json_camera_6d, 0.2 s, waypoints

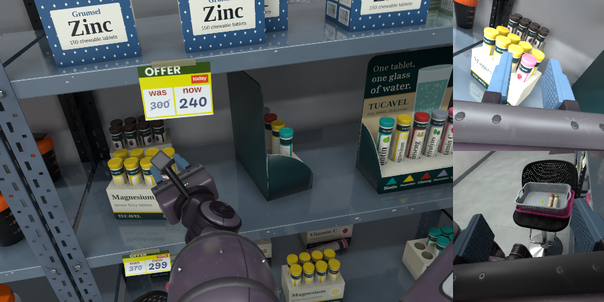R 561 5 604, -90 34 -27, -42 -49 77, 94. L -107 36 648, -50 -47 73, 84 -46 28, 37. Camera 555, -8 -85 -52
{"right": {"position": [0.561, 0.005, 0.604], "rotation": [-0.130, -0.805, -0.578, -0.415, -0.485, 0.769], "gripper": 0.094}, "left": {"position": [-0.107, 0.036, 0.648], "rotation": [-0.205, -0.750, -0.629, 0.841, -0.464, 0.279], "gripper": 0.037}}

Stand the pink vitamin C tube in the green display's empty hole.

{"right": {"position": [0.561, 0.005, 0.604], "rotation": [-0.130, -0.805, -0.578, -0.416, -0.486, 0.769], "gripper": 0.094}, "left": {"position": [-0.103, 0.040, 0.716], "rotation": [-0.111, -0.858, -0.502, 0.769, -0.394, 0.503], "gripper": 0.037}}
